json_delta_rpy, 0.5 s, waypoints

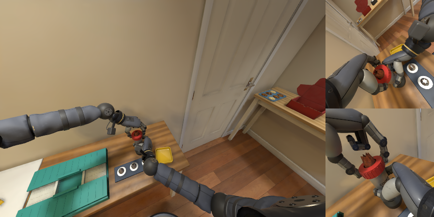R 536 58 971, 57 66 -49, 77 -64 4, 24, tips 15 25 123, 23 62 124, 4 66 125, -10 44 55, -22 42 51. L 527 48 1050, 0 1 -100, -12 99 1, 51, tips 16 -15 124, 24 -81 125, 6 -80 125, -10 -42 56, -22 -42 52. Base. Camera 132 -17 1563, 74 -16 -65, -21 -98 0

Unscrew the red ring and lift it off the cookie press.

{"right": {"position": {"x": -0.6, "y": -0.7, "z": -0.7}, "rotation": {"roll": 0.1, "pitch": 0.4, "yaw": -0.1}, "grip": 0.08, "thumb": {"thumb_x": -0.2, "thumb_y": 37.1, "thumb_z": -15.0}, "index": {"index_x": -1.6, "index_y": -10.1, "index_z": -3.1}, "middle": {"middle_x": 2.1, "middle_y": -21.5, "middle_z": -12.1}, "ring": {"ring_x": -0.2, "ring_y": -0.9, "ring_z": 0.1}, "little": {"little_x": 0.4, "little_y": 0.1, "little_z": 0.1}}, "left": {"position": {"x": -1.3, "y": -0.4, "z": -0.1}, "rotation": {"roll": 0.0, "pitch": -0.1, "yaw": 32.0}, "grip": 0.38, "thumb": {"thumb_x": 3.6, "thumb_y": -42.4, "thumb_z": -14.1}, "index": {"index_x": -2.4, "index_y": 23.5, "index_z": -4.1}, "middle": {"middle_x": -0.4, "middle_y": 22.1, "middle_z": -6.3}, "ring": {"ring_x": -0.5, "ring_y": 0.6, "ring_z": 0.6}, "little": {"little_x": 0.6, "little_y": 0.4, "little_z": 0.2}}, "base": {"forward": -0.2, "left": 0.0, "turn_left": 0.0}}
